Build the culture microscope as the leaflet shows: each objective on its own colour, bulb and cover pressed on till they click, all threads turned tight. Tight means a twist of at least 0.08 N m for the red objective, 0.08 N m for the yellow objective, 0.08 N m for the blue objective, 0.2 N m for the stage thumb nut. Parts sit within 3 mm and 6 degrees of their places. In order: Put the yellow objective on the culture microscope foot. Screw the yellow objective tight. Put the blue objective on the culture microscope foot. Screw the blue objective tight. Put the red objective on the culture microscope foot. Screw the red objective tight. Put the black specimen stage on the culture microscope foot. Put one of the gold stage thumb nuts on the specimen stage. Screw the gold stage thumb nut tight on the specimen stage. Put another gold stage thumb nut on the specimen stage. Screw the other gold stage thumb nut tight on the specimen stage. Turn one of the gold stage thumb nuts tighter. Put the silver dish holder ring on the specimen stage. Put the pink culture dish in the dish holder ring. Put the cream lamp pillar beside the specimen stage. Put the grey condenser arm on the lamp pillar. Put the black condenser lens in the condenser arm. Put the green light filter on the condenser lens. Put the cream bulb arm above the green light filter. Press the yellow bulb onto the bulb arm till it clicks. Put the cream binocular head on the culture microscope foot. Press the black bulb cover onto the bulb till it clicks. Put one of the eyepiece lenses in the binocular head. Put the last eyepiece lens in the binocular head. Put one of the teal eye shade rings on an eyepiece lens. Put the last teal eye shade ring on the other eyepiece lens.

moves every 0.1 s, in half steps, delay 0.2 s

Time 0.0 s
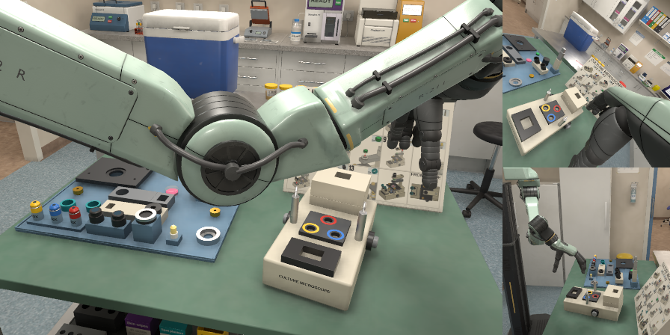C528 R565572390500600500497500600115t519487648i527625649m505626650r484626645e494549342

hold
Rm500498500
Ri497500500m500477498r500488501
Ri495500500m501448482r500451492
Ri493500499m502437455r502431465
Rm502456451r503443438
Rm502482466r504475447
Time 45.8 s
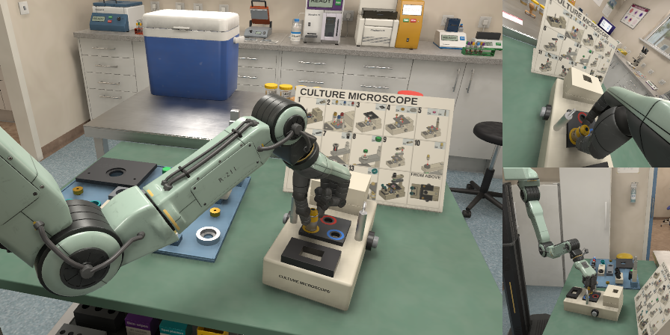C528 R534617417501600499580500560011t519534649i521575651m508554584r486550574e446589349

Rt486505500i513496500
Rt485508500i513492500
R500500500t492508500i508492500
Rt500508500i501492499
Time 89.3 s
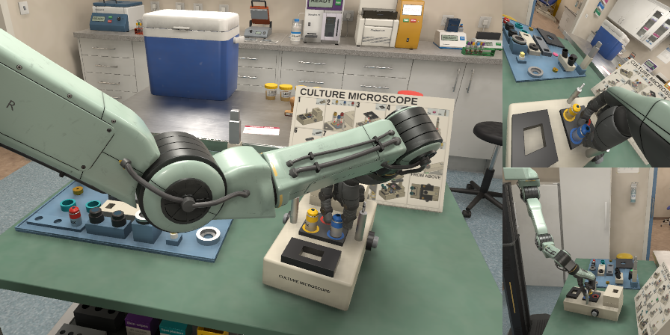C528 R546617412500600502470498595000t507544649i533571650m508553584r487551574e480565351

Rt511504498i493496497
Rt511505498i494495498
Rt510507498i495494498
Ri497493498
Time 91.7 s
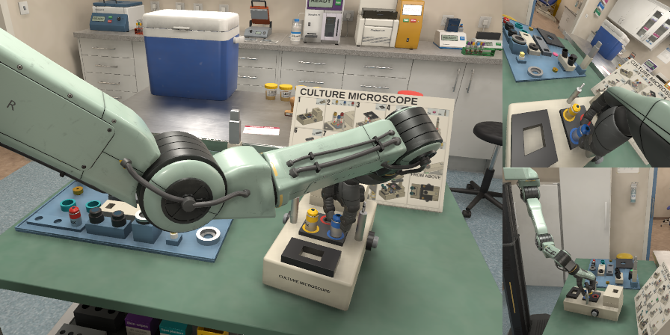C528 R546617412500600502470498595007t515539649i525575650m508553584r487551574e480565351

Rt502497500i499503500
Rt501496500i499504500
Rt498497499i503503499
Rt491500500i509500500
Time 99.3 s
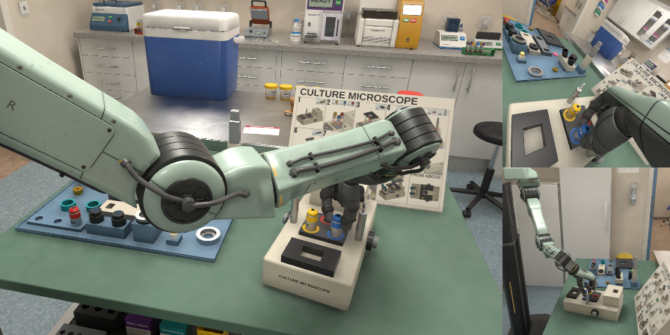C528 R546617412500600502470498595005t511540649i529574650m508553584r487551574e480565351

hold
Rt503499500i497501500
Rt502496500i499504500
Rt500496499
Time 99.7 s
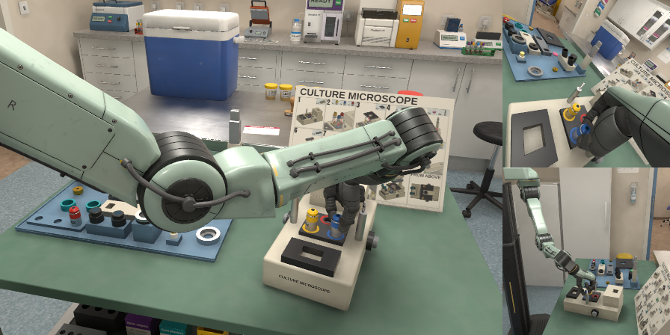C528 R546617412500600502470498596008t519538649i521576650m508553584r487551574e480565351

Rt495498499i505502499
Rt488502500i511499500
Rt485506500i514495500
Rt488508500i512493500
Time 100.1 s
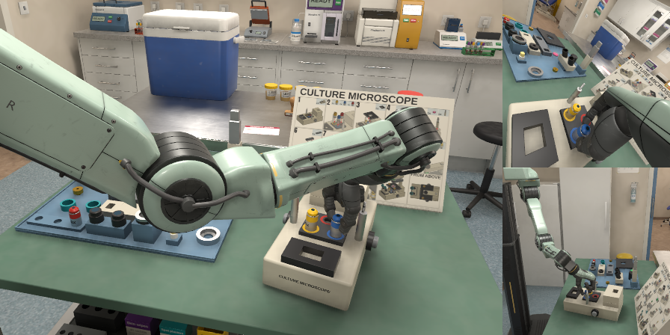C528 R546617412500600502470498596013t517534648i524579650m508553584r487551574e480565351

Rt496508500i505492500
Rt503508500i498492499
Rt507509499i495491498
Rt507505500i495494499
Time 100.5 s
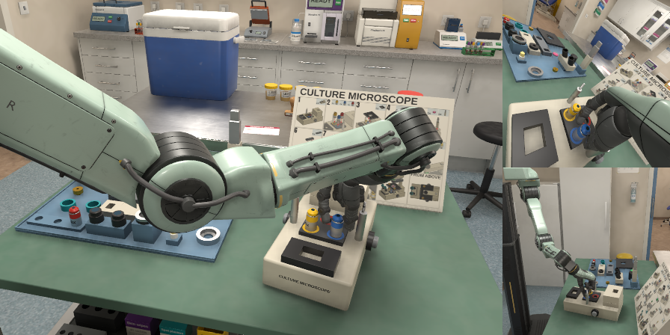C528 R546617412500600502470498596000t504543649i538571650m508553584r487551574e480565351

Ri496496499
Rt507503499i496496498
Rt508503499i495496498
Rt509503499i494496498
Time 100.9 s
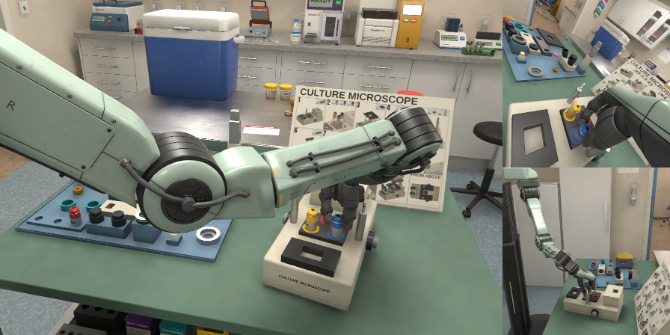C528 R546617412500600502470498596000t506544649i534570651m508553584r487551574e480565351

Rt510504499i493496498
Rt511505498i494495498
Rt511506498i495494498
Ri496493498
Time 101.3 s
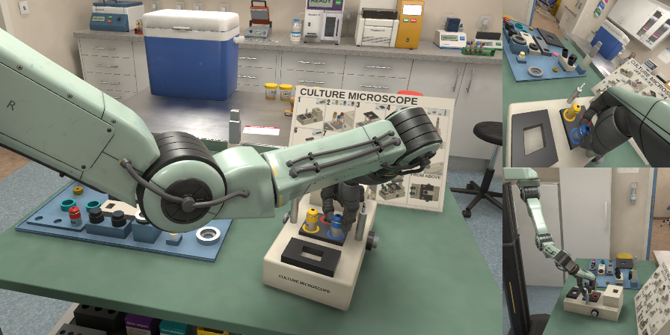C528 R546617412500600502470498595006t512539649i527575651m508553584r487551574e480565351

Rt504500499i497500499
Rt502497499i499503499
Rt501496500i500504500
Rt498497500i503503500
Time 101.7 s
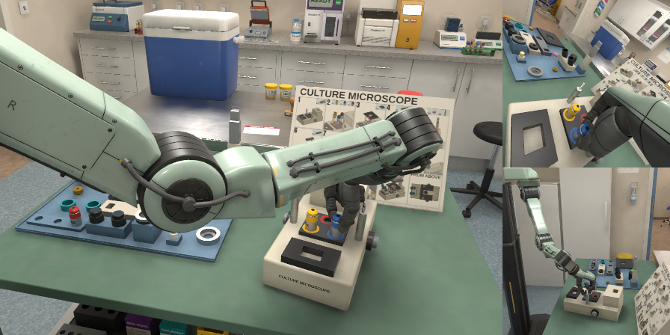C528 R546617412500600502470498595009t519537649i521577650m508553584r487551574e480565351

Rt491500500i509500500
Rt485505500i513496500
Rt485508500i513493500
Rt492508500i507493500
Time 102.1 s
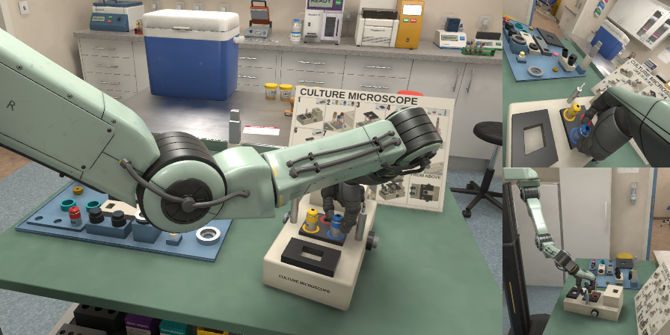C528 R546617412500600502470498596013t514534649i528579650m508553584r487551574e480565351

Rt500508500i500492499
Rt506509499i496491498
Rt507508499i495492498
Rt507504500i496495499
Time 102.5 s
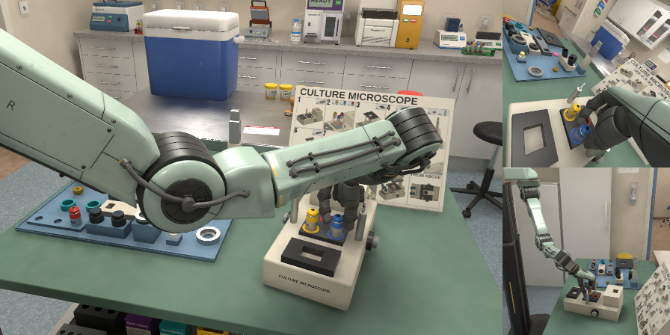C528 R546617412500600502470498596000t504544649i536570650m508553584r487551574e480565351

Rt507503500i496496499
Rt508503499i495496498
Rt509503499i495496498
Rt510504499i494496498
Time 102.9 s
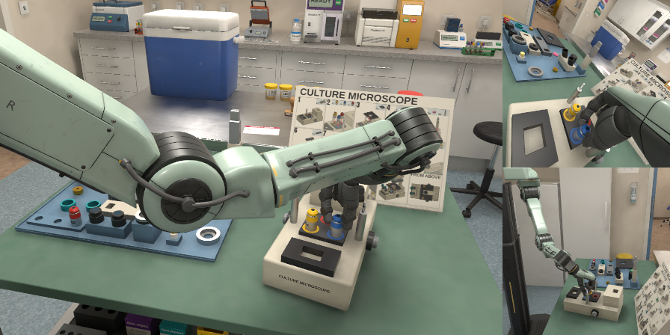C528 R546617412500600502470498596000t507543649i533571650m508553584r487551574e480565351

Rt511505498i494496498
Rt511506498i494495498
Rt510507498i495493498
Ri497493498
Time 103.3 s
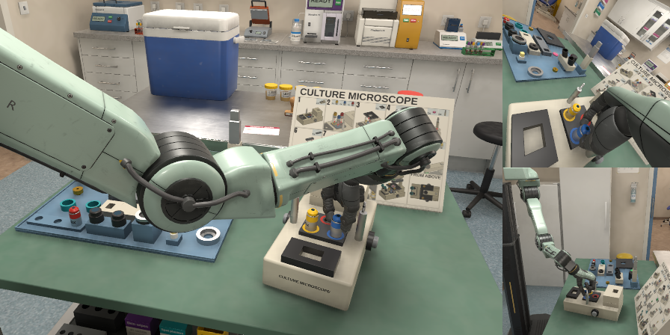C528 R546617412500600502470498595006t514539649i526575651m508553584r487551574e480565351

Rt503498499i498502499
Rt501495499i499504499
Rt499496500i501504500
Rt494498500i507502500
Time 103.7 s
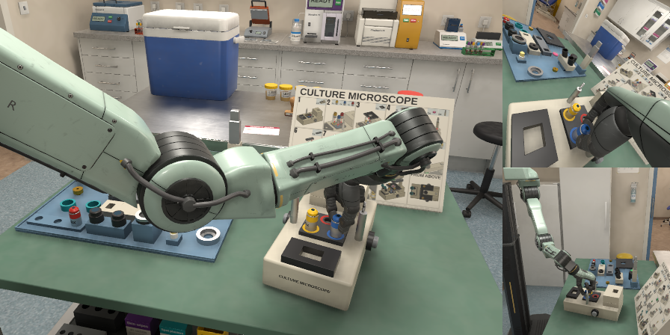C528 R546617412500600502470498596010t520537649i521577650m508553584r487551574e480565351

Rt487503500i512497500
Rt485507500i514493500
Rt490509500i510492500
Rt497508500i503493500
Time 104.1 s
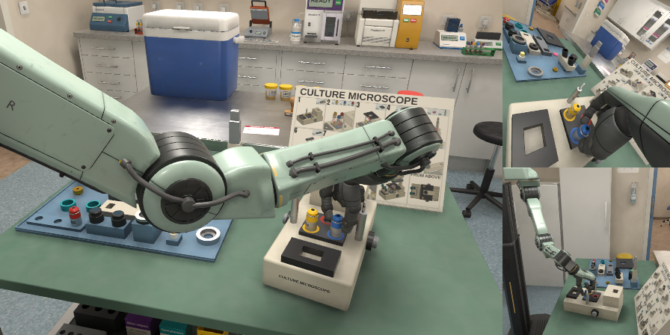C528 R546617412500600502470498596011t510535649i531578650m508553584r487551574e480565351

Rt504509500i497492499
Rt507508499i495492498
Rt507505500i496495499
Rt507504499
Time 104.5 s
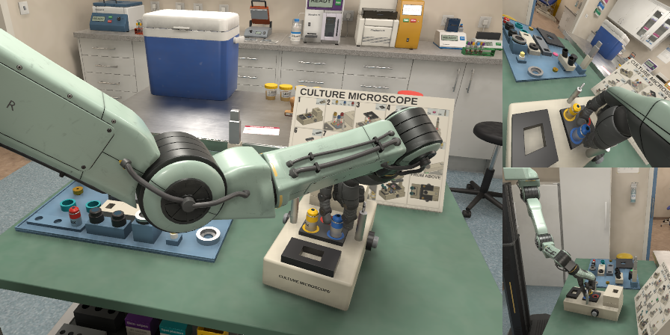C528 R546617412500600502470498596000t505545649i536569650m508553584r487551574e480565351

Rt508503499i496496498
Rt509503499i495496498
Rt510503499i494497498
Rt510504499i493496498
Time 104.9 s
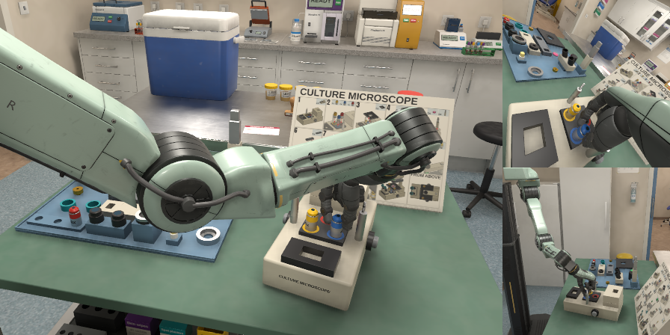C528 R546617412500600502470498595000t508543649i533571650m508553584r487551574e480565351

Rt510505498i493495498
Rt510506498i494494498
Rt508507498
Rt504500500i498501500
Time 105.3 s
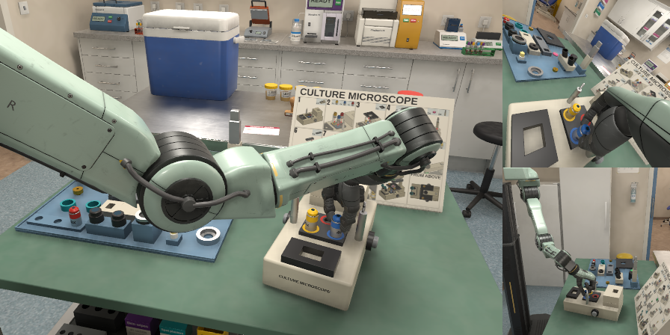C528 R546617412500600502470498595007t515538649i524575650m508553584r487551574e480565351

Rt502497500i499504500
Rt501496499i500504499
Rt497497499i504502499
Rt490501500i510499500
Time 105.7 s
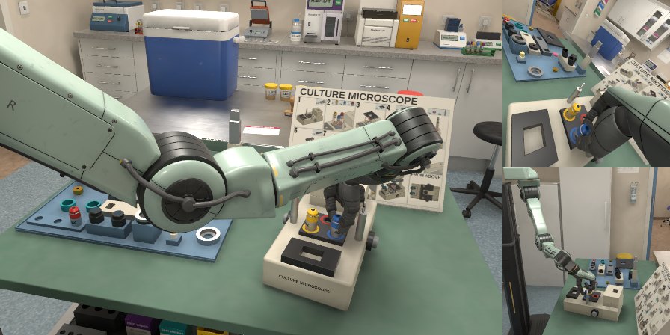C528 R546617412500600502470498596011t520536649i521578650m508553584r487551574e480565351

Rt485505500i514495500
Rt486508500i512493500
Rt494508500i506493500
Rt501508499i499492499
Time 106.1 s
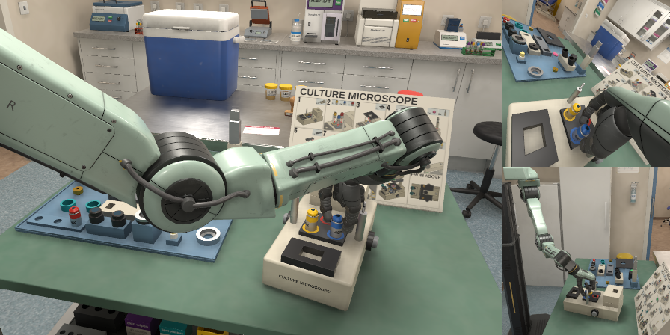C528 R546617412500600502470498596009t507537649i534576650m508553584r487551574e480565351

Rt506509499i495491498
Rt507506500i495494499
hold
Rt507503500i496496499
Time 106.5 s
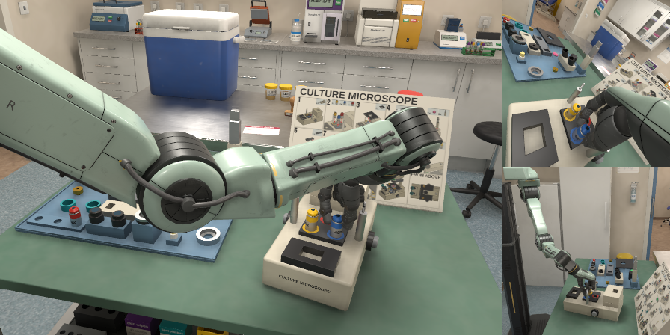C528 R546617412500600502470498596000t505545648i535569650m508553584r487551574e480565351

Rt508503499i495496498
R500502500t509503499i494497498
Rt510504498i494496497
Rt511505498i494495498
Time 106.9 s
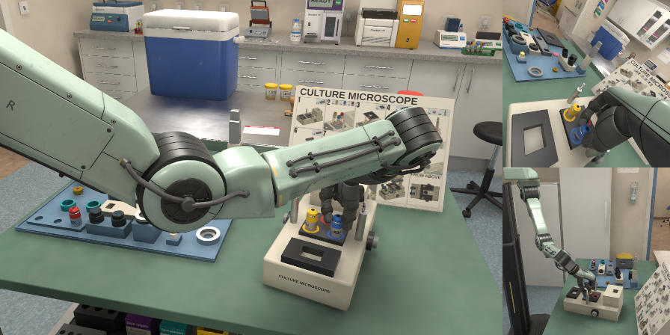C528 R546617412500600502470498595002t508542649i531572651m508553584r487551574e480565351

Rt511506498i495494498
Rt510507498i496493498
Rt505500500i497500500
Rt502498500i498502500
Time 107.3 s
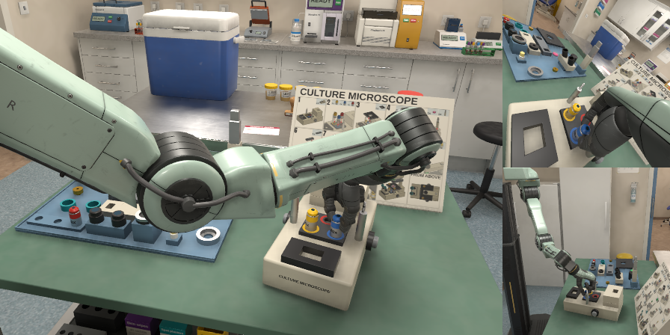C528 R546617412500600502470498595007t517538649i523576650m508553584r487551574e480565351

Rt501496500i499504500
Rt499497499i502503499
Rt493499500i508501500
Rt487503500i513497500
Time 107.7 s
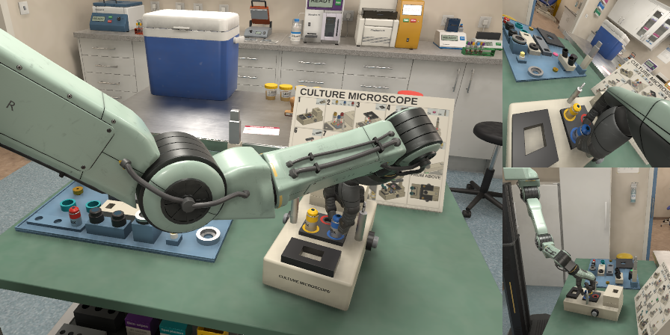C528 R546617412500600502470498596012t520535649i521579650m508553584r487551574e480565351

Rt485507500i513493500
Rt490508500i508492500
Rt498508500i501492499
Rt505509499i497492498
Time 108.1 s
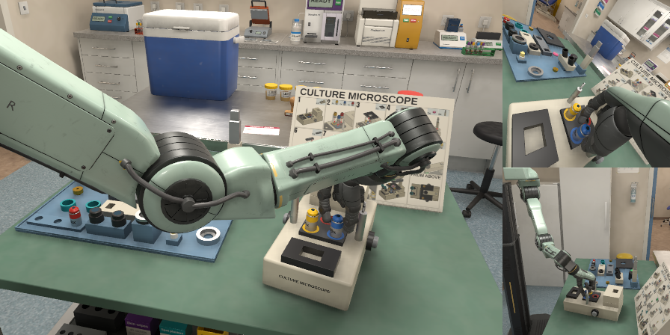C528 R546617412500600502470498596007t505539649i536575650m508553584r487551574e480565351

Rt507509499i495492498
Rt507504500i496495499
Rt507503500i496496499
Rt508503499i496496498
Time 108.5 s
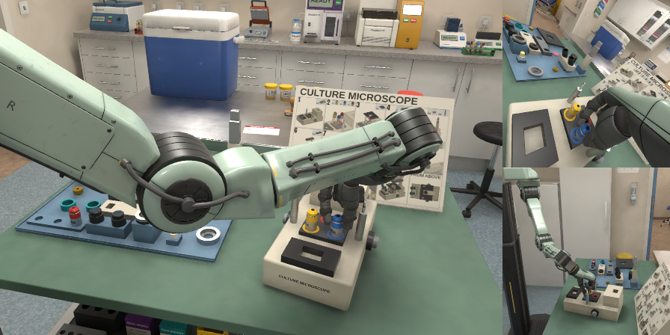C528 R546617412500600502470498596000t505545649i535569650m508553584r487551574e480565351

Rt509503499i495496498
Rt510504499i494496498
Rt510504498i493496498
Rt511506498i494495498
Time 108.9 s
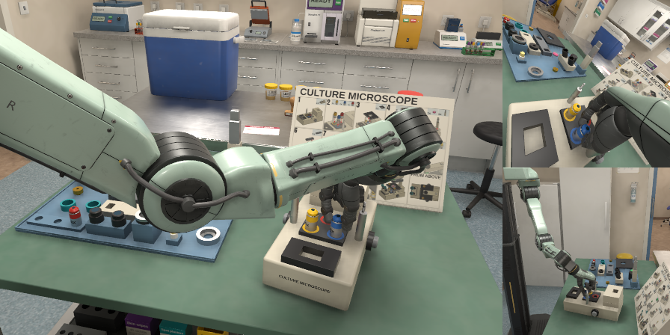C528 R546617412500600502470498595004t510540649i530573650m508553584r487551574e480565351

Rt510507498i495494498
Ri497493498
Rt503499500i498501500
Rt501496500i499504500
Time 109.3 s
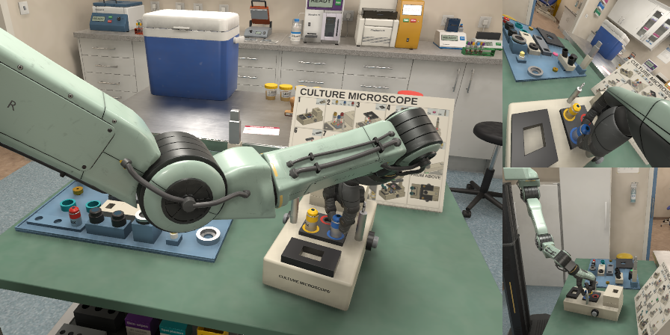C528 R546618412500600502470498595008t518538649i522576650m508553584r487551574e480565351

Rt500496499i500504499
Rt495498499i505502499
Rt489502500i511498500
Rt485506500i514494500
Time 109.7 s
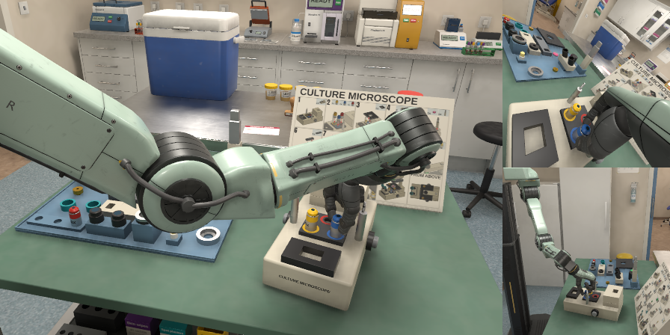C528 R546617412500600502470498596013t519534649i521579650m508553584r487551574e480565351

Rt488508500i512493500
Rt495508500i504493500
Rt503508499i498492499
Rt507509499i495491498
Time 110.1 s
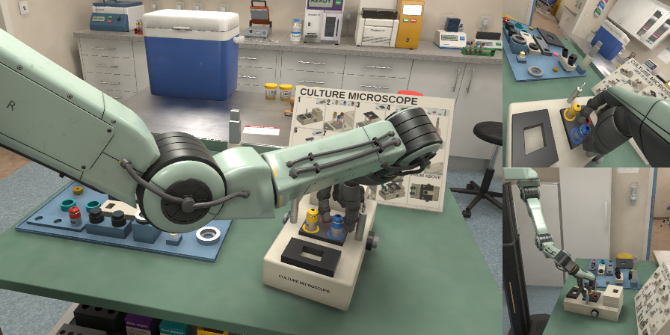C528 R546617412500600502470498596002t503542649i538573650m508553584r487551574e480565351

Rt508505500i496494499
hold
Rt507503500i496496499
Rt508503499i495496498
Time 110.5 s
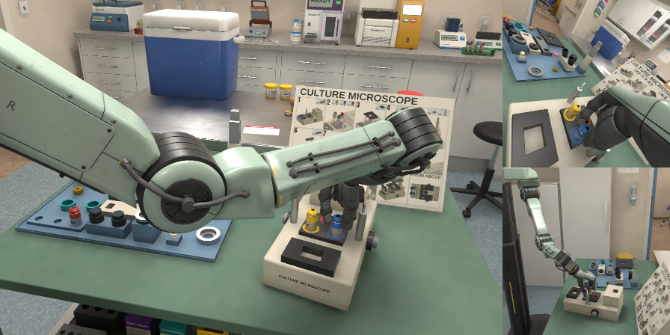C528 R546617412500600502470498596000t506544649i535570650m508553584r487551574e480565351

Rt510503499i494497498
Rt510504498i493496497
Rt511505498i493495498
Rt510506498i494494498
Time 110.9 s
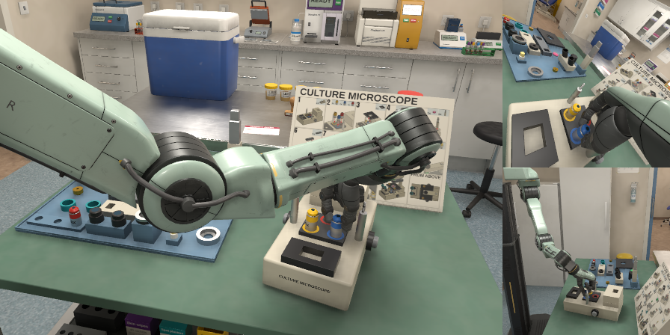C528 R546617412500600502470498595004t510541649i530573650m508553584r487551574e480565351

Rt509507498i496493498
Rt504500500i497500500
Rt502497500i499503500
Rt501496500i500504500
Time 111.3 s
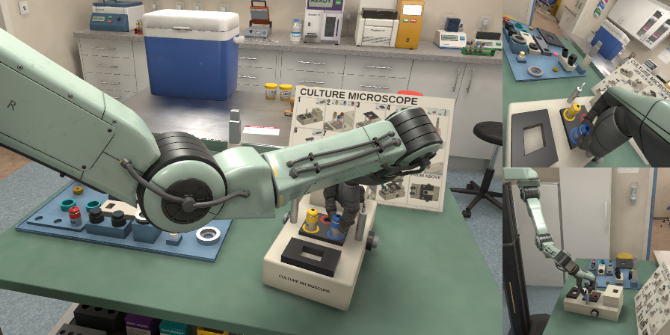C528 R546618412500600502470498595008t519538649i521576650m508553584r487551574e480565351

Rt498497499i503503499
Rt491500500i509500500
Rt486504500i514496500
Rt486508500i513493500
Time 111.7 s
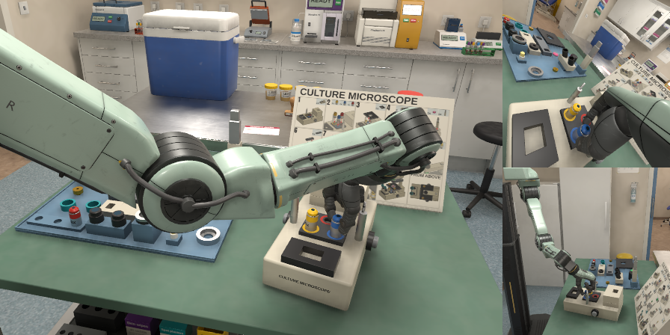C528 R546617412500600502470498596013t518534649i523580650m508553584r487551574e480565351

Rt492508499i507492499
Rt500508500i500492499
Rt506509500i496492499
Rt507508499i495492498
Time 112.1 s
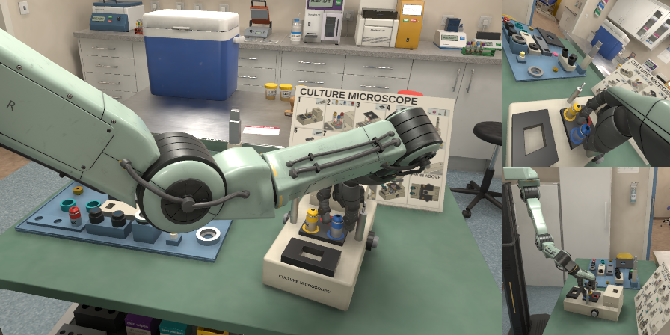C528 R546617412500600502470498596002t503542648i537572650m508553584r487551574e480565351

Rt506504500i496495499
Rt506504500
Rt506504500i497496499
Rt506504499
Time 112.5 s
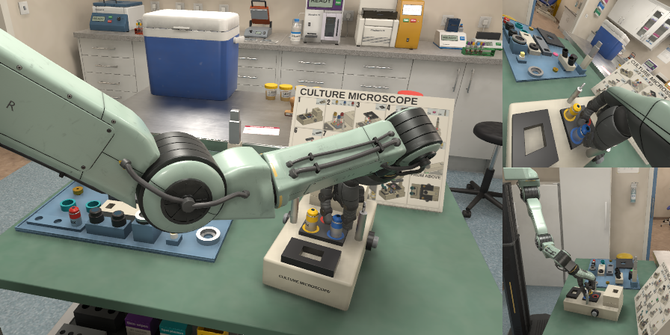C528 R546617412500600502470498596000t506544649i534570650m508553584r487551574e480565351

Rt507504499i497496498
hold
Rt507505499i497495498
Ri497495498
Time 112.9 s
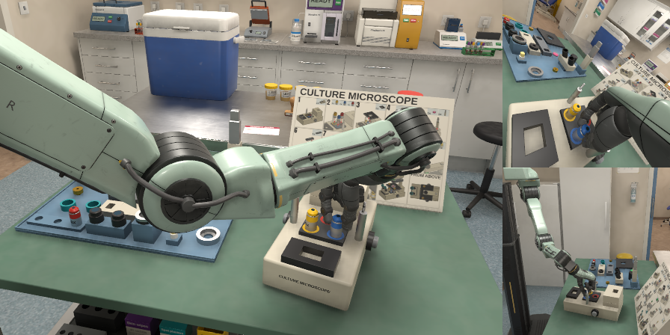C528 R546617412500600502470498595001t508542649i532571650m508553584r487551574e480565351

hold
Rt503505499i499496498
Rt500500499i502500499
Rt497497500i503503500
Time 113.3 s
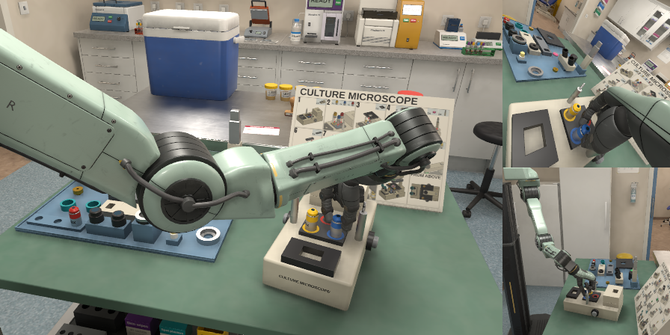C528 R546617412500600502470498595003t509541649i531573650m508553584r487551574e480565351

Rt499496500i501504500
Rt503495500i496505500
Rt509495500i492504500
Rt511496500i490503500
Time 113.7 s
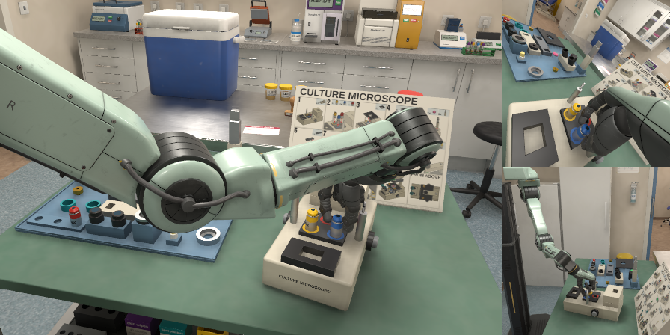C528 R546617412500600502470498596008t508538649i533576650m508553584r487551574e480565351

Rt499500500i501500500
Rt500499500i499500500m500499503r500499502
Rt503498500i496500500m500499505r500498505
Rr500498505
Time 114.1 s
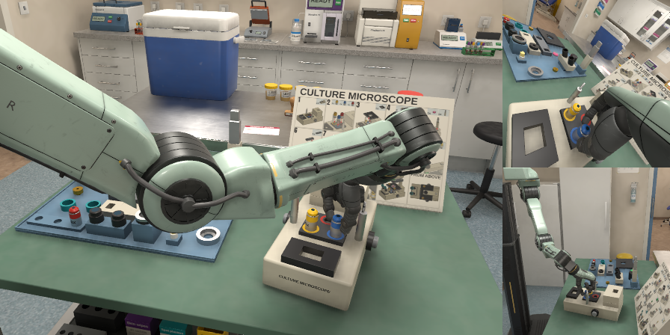C528 R546617412500600502470498596013t514534649i526579650m508553585r487550574e480565351

Rt503506500i496499500
Rt501506500i499496500
Rt500506500i500495500
Rt500500499i500495500
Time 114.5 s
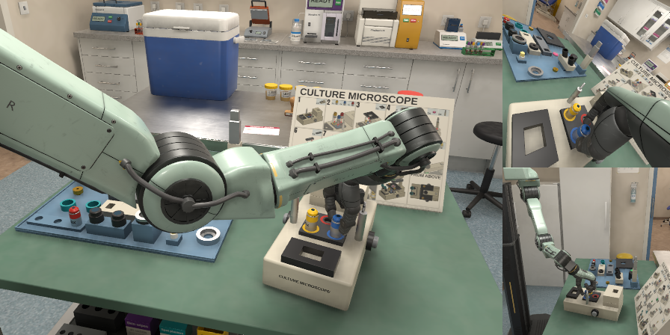C528 R546617412500600502470498596011t519536649i520580650m508552589r487548579e480565351

Rt500503499i500498499
Rt501508498i501494498m500500498r500500498
Rt501512497i501490497m500500496r500500496
Rt501512497i501489497
Rm500500496r500500496
